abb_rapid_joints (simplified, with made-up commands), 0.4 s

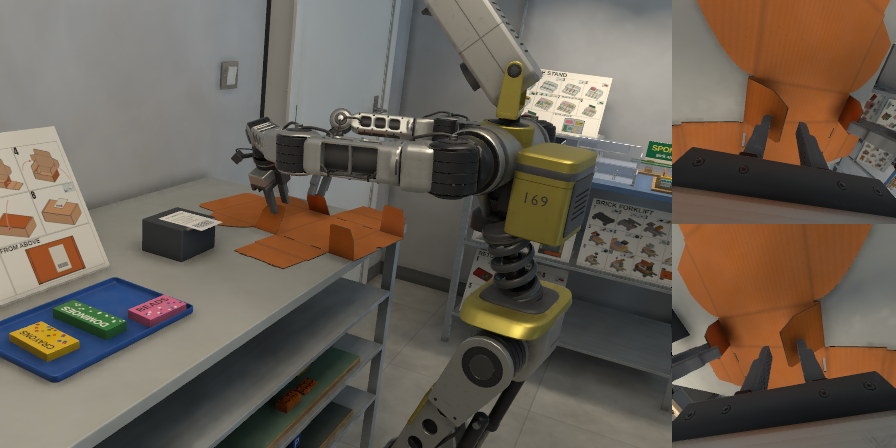R joints 81 29 -82 58 -77 78 -154, 580 -138 67, 0 42 -91, 0 -91 -42, 35. L joints 86 14 -91 53 -72 71 -145, 579 20 68, 0 -42 -91, 0 -91 42, 36. Torso joints 428. Base. Camera -392 1252 540, 52 -80 -31, -82 -57 10
T_ROB_R: MoveAbsJ [81.3,28.6,-81.8,58.0,-76.5,77.7,-153.7], v10, fine, tool0;
T_ROB_R: g_MoveTo 35.5;
T_ROB_L: MoveAbsJ [85.6,13.6,-90.8,52.5,-72.2,70.9,-144.9], v10, fine, tool0;
T_ROB_L: g_MoveTo 35.6;
Set_torso [427.7];
Set_base [0.0,0.0,0.0];

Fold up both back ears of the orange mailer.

T_ROB_R: MoveAbsJ [78.4,24.9,-82.6,56.2,-78.1,73.9,-153.0], v150, fine, tool0;
T_ROB_R: g_MoveTo 35.3;
T_ROB_L: MoveAbsJ [82.4,8.5,-91.4,47.4,-73.5,68.0,-145.7], v150, fine, tool0;
